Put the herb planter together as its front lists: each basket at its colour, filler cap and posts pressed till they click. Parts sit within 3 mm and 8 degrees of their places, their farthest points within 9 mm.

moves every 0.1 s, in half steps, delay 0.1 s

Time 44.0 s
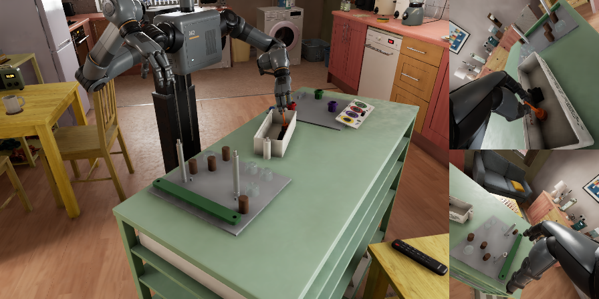C530 R446573489500600499577500436096t517487622i529606623m506607625r482607621e375586544 L558636565516598489518509598000t516462623i524443625m506456571r487459563e563600683

L508508499496502502500
L503508500
L497506500
L494502501
L496500502499500502500
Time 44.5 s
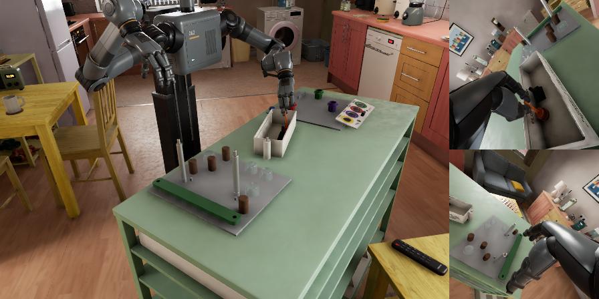C530 R446573489500600499577500436096t517487622i529606623m506607625r482607621e375586544 L559638564515598487518511598000t516462623i524443625m506456571r487459563e563600683

L499502502502500504500
L507502498504500511500
L515502494507500518500
L520504493508500523500
L520506493508500523500
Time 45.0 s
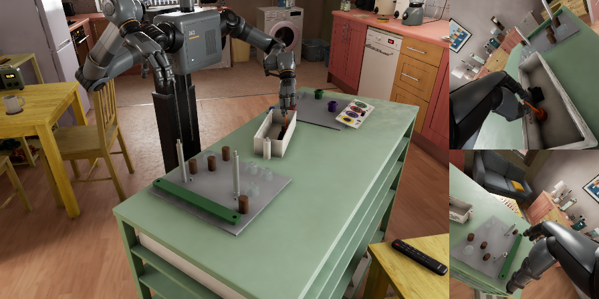C530 R446573489500600499577500436096t517487622i529606623m506607625r482607621e375586544 L561639564503600491517509598000t516462623i524443625m506456571r487459563e564598681

L514508495506500515500
L506510499
hold
hold
hold
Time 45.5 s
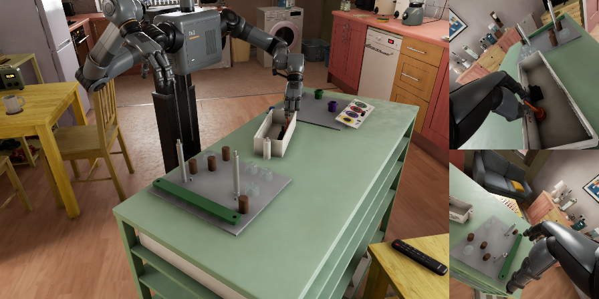C530 R446573489500600499577500436096t517487622i529606623m506607625r482607621e375586544 L563640563496600494517507598000t516462623i524443625m506456571r487459563e565597679

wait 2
L500502500t501499500i500502499
Lt500501500i500501500
Li500499500
Lt500502500i500498500
Lt500502500i500497500
Lt500503500i500497500
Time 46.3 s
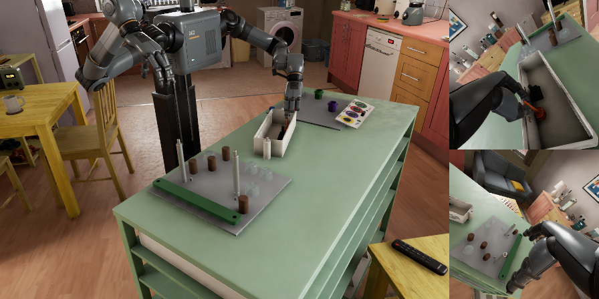C530 R447573489500600499577500436096t517487622i529606623m506607625r482607621e375586544 L563641563496600494517507598000t516464624i524442625m506456571r487459563e565598679

Lt500503500i500497500m500500501r500500501
Lm500500503r500501503
L500496500
L500490500t501501500m500500503
L500482500r500500501
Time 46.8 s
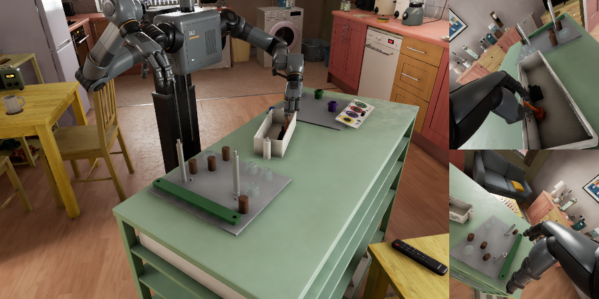C530 R447573489500600499577500436096t517487622i529606623m506607625r482607621e375586544 L563640563496600494517507598003t516467624i525439625m506456573r487460565e565597679

L500476500r500500501
L502480501
L502488501
L500494500i500501500
hold
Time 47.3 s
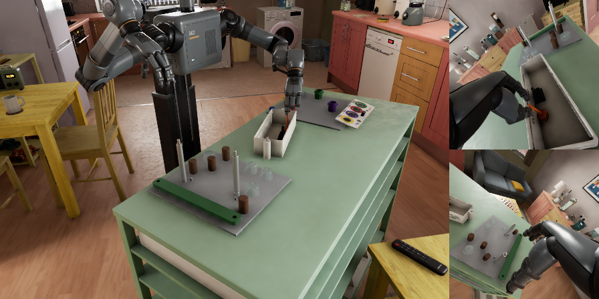C530 R446573489500600499577500436096t517487622i529606623m506607625r482607621e375586544 L563636563496600494517507598004t517468624i525438625m506456575r487460566e566596679

hold
Li500499500
Lt499505501i501493501m500500504
Lt499518503i502478503m500495523
Lt500533501i503468501m500471543
Lt501538497i503467498m500448542
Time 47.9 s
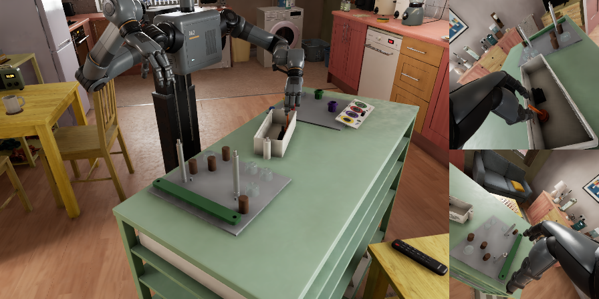C530 R447573489500600499577500436096t517487622i529606623m506607625r482607621e375586544 L563636563496600494517507598033t516485626i527418628m506451600r487460566e566596679

Lt501528496i502476496m500448525
Li501487497m500463507
Lm500482500
Li500498499
L502500501t500498501i499505501m500503500
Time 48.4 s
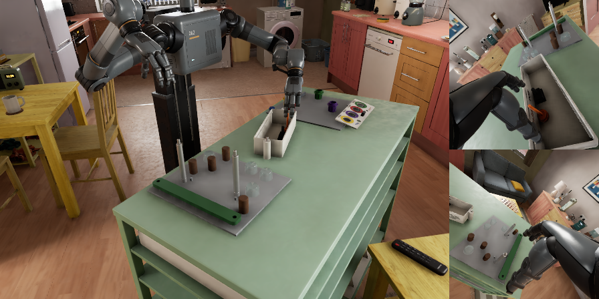C530 R447573489500600499577500436096t517487622i529606623m506607625r482607621e375586544 L563636563496600494517507598096t517512622i529395624m506394624r487460566e566596679

L508500503500498500500t500493501i499511501m500511500
L518498506500494500500t500489501i499515501m500512500
L534498511502488501500t500487501i499512500m500512500
L551496516503482500500i499511500m500512500
L569496522504476498500i499511500m500512500
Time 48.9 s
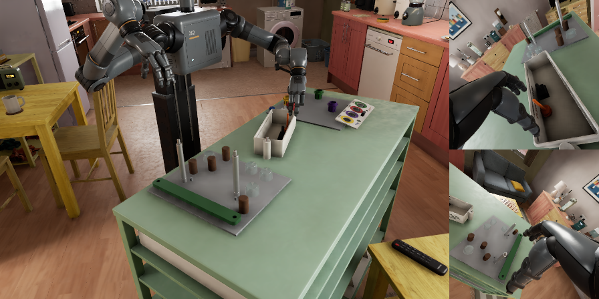C530 R446573489500600499577500436096t517487622i529606623m506607625r482607621e375586544 L570635565497600494508506599070t517498625i527413625m506410625r487460566e566595681

L582494527506472499500t499496498i499512500m500512500
L591494528504468501500t499491499i499512500m500512500
L596494529504468498500t500489500i499510500m500512500
L597496530506468499500t500488500i499506500m500505500
L597494530506466499500t500489500i500503500m500505500e508480503
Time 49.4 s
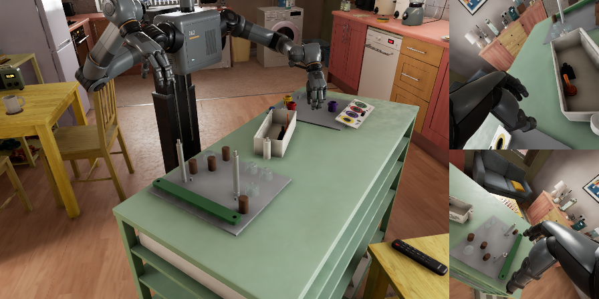C530 R447573489500600499577500436096t517487622i529606623m506607625r482607621e375586544 L595634573498600498479501598041t517486624i526429625m506428625r487460566e567591684

L597494530506466499500t500490500
L597496530506466499500t500499500i500502500m500504500r500500499
L597498530504466501500t500499500i500501500m500501500r500500501
L596498529504468501500
L596498529504468501500t500496499i500501499m500501499r500500499
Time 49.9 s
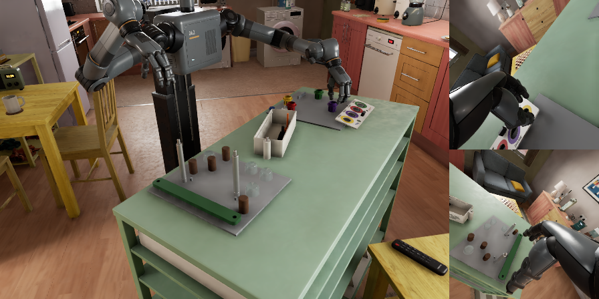C530 R447573489500600499577500436096t517487622i529606623m506607625r482607621e375586544 L622633582496600502449496586032t517479624i526431625m506431625r487460567e569588681

L597502530504466501500t500498500i500499500m500499500r500500499
L597510530504466501500t500498500i500501500m500501500
L594518528504468501500t500498500r500500499
L585530526504472501500t500499500i500499500m500499500r500500501
L575542524504474501500m500499500
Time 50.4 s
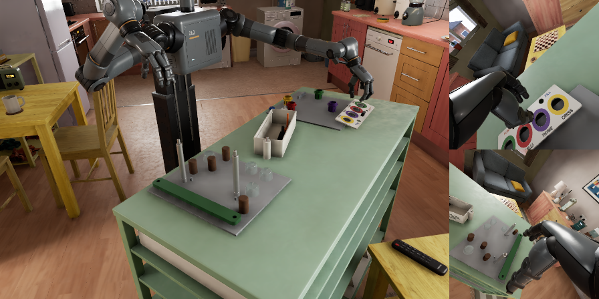C530 R447573489500600499577500436096t517487622i529606623m506607625r482607621e374586544 L647637590492600504426491567028t517476623i525432625m506431624r487460566e570586669

L551548516503482500500
L530548507502490497500
L513538502
L504524501
L500514500500500500500
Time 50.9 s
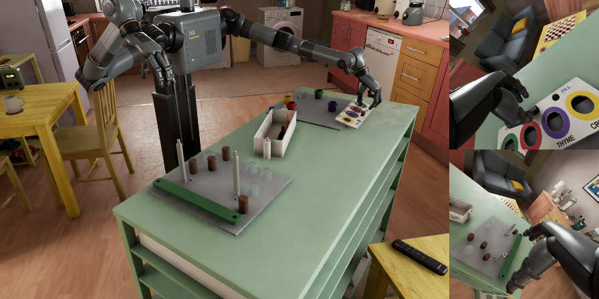C530 R447573489500600499577500436096t517487622i529606623m506607625r482607621e374586544 L655647592492600505420490559029t517476623i526430625m506431624r487460567e569587658

L499506502
hold
hold
hold
L502508501
L502516501498500499500t500498500i500503500m500503500
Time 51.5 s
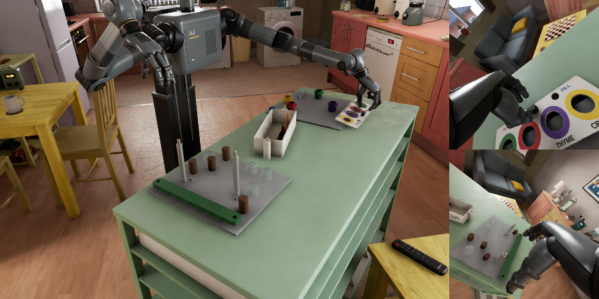C530 R446573489500600499577500436096t517487622i529606623m506607625r482607621e375586544 L655649592492600505420490559029t517476623i526430625m506431624r487460567e569587658

L497522500i500501500m500501500
L495526504t501490498i500505499m500505499r500500498
L495524504t500497500i500503500m500502500r500499500
L498518503t500493499i500505499m500504499r500500499
L499510502t499503501i500500501m500500501r500500501
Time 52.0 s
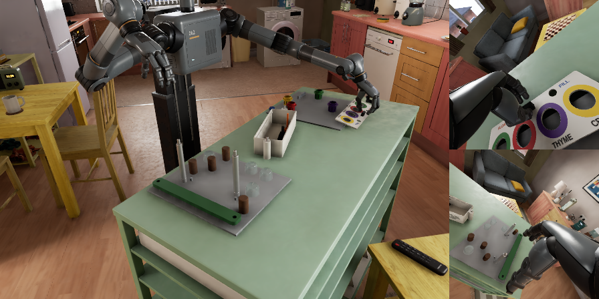C530 R447573489500600499577500436096t517487622i529606623m506607625r482607621e375586544 L655654593492600505420491559019t517470623i525435624m506435624r487459566e568590658

Lt500496499i500502499m500503499r500501500
L499500502t500503501i500499501m500499501r500500501
Lt500498501i500504500m500504500
Lt500498501
Lt500496500i499505500m500505500
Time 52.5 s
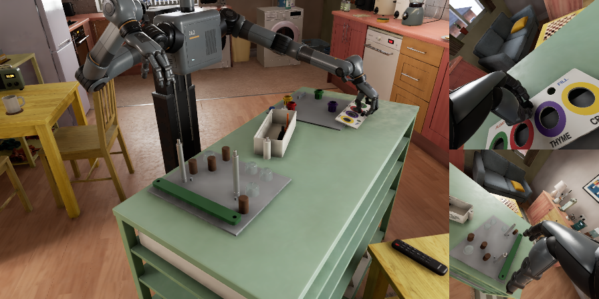C530 R447573489500600499577500436096t517487622i529606623m506607625r482607621e375586544 L654655593492600505420491559016t517470624i525437625m506437625r487460567e568590658

Lt500495500i500505500m500505500
Lt499500500i500505500m500501500
Lt500495499i500502499m500502499
Lt502485495i500506498m500506497r500500497
Lt503475491i499510496m500510495
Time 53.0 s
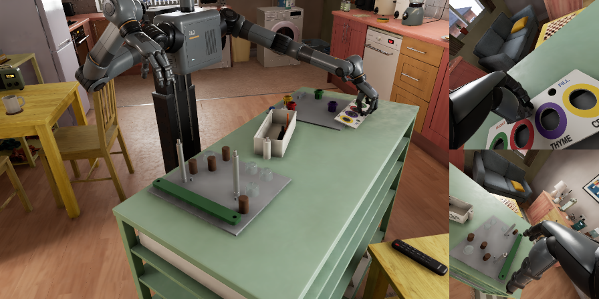C530 R446573489500600499577500436096t517487622i529606623m506607625r482607621e374586544 L654655593492600505420491559010t516468624i525441625m506440625r487460567e568590658

Lt503474489i499512495m500512494r500500497
Li499514495m500513494r500500497
Lr500500497
Lt504476490r500500497
Lr500500497
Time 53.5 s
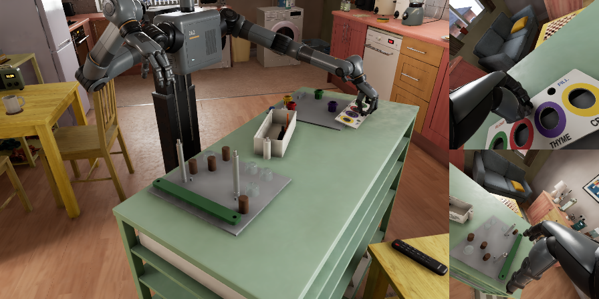C530 R447573489500600499577500436096t517487622i529606623m506607625r482607621e375586544 L655655593492600505420491559007t516465623i525441625m506441624r487460562e568590658

L500494500
L500484500r500499497
L499468502
L496450499e510482530
L485430494498498499500r500499499
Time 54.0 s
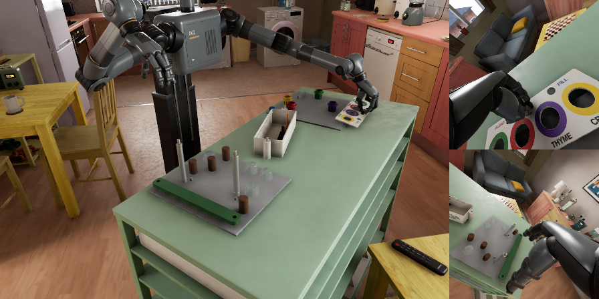C530 R447573489500600500577500436096t517487622i529606623m506607625r482607621e375586544 L654650593492600505420491559007t517465623i525441625m506441624r487459558e569588662

L469416484
L450418477498496496500
L428430469496494495500
L413450462496494495500
L405468456496492495500
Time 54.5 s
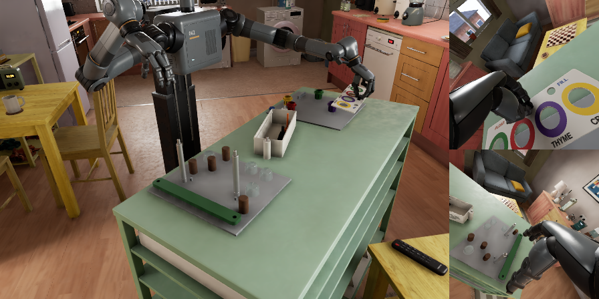C530 R447573489500600500577500436096t517487622i529606623m506607625r482607621e375586544 L641630587496600502417496556007t517465623i525441625m506441624r487458557e570587675

L402482454496492495500
L399494454495492494500e494516505
L398500453495492494500
L399500454498494493500
L399500454498494493500
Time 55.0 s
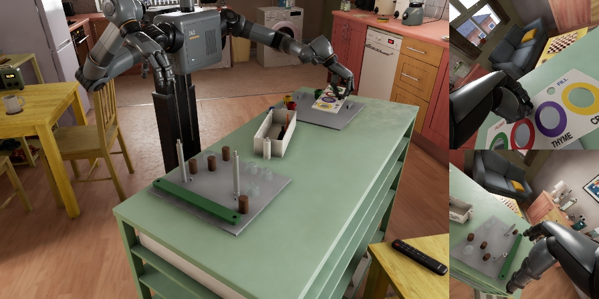C530 R447573489500600499577500436096t517487622i529606623m506607625r482607621e375586544 L614627575503600498413504549007t517465623i525441625m506441624r487458557e568592675

L399500454495492494500
L398500453496492495500e488524459
L399500454498492493500e489520452
L399498454496492492500e484520445
L399500454498492493500e478522439
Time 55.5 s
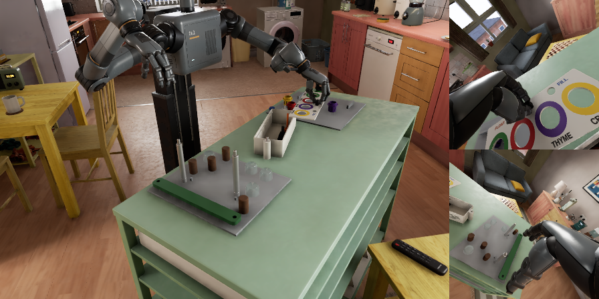C530 R447573489500600499577500436096t517487622i529606623m506607625r482607621e375586544 L584628561512599495410513542007t517465623i525441625m506441624r487458557e564599664

L400502453498494493500e475520434
L404504455498494493500e473518432
L412506461498494493500e471514438
L427508468498494493500e472510447
L448510476
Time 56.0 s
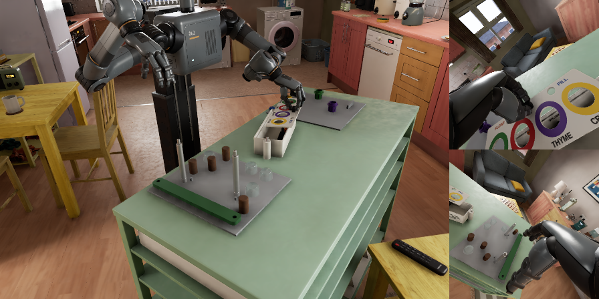C530 R446573489500600499577500436096t517487622i529606623m506607625r482607621e375586544 L560629550519598494409520535007t517465623i525441625m506441624r487458557e556604647

L470510487498498499500
L486508495
L496506499
hold
hold
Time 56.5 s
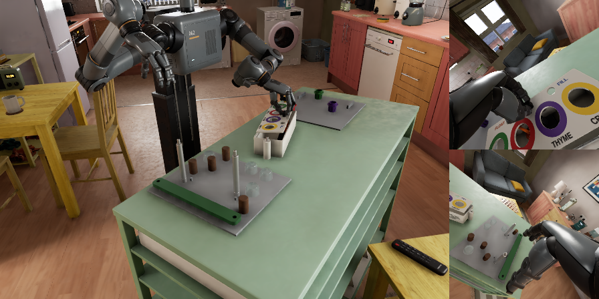C530 R447573489500600499577500436096t517487622i529606623m506607625r482607621e375586544 L555631548520598493408521534007t517465623i525441625m506441624r487458557e554605644

hold
hold
L503504500501502506500
L503510500502504511500
L503516500
L502518501
